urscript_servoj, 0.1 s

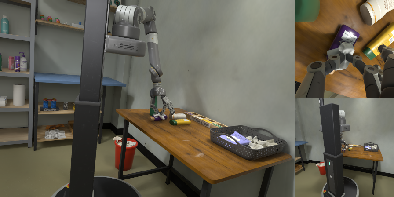R joints -66 69 -20 124 -20 -13 114, 369 199 817, 20 -14 -97, 85 -47 24, 0, tips 0 -12 176, 30 93 177, 0 11 180, -30 93 177. Torso joints 968. Base. Camera -46 -1096 1162, 23 95 -19, 97 -21 13
servoj([-1.1525, 1.2053, -0.3531, 2.1567, -0.3546, -0.2356, 1.9974])
rq_move(255)
set_thumb([0.000, -0.012, 0.176])
set_index([0.030, 0.093, 0.177])
set_middle([0.000, 0.011, 0.180])
set_ring([-0.030, 0.093, 0.177])
set_torso([0.968])
set_base([0.000, 0.000, 0.0000])

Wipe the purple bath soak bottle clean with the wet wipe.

servoj([-1.1537, 1.2092, -0.3536, 2.1545, -0.3519, -0.2373, 1.9986])
set_thumb([0.000, 0.000, 0.171])
set_index([0.030, 0.095, 0.177])
set_middle([0.000, -0.010, 0.170])
set_ring([-0.030, 0.094, 0.177])
set_base([0.000, 0.000, -0.0003])
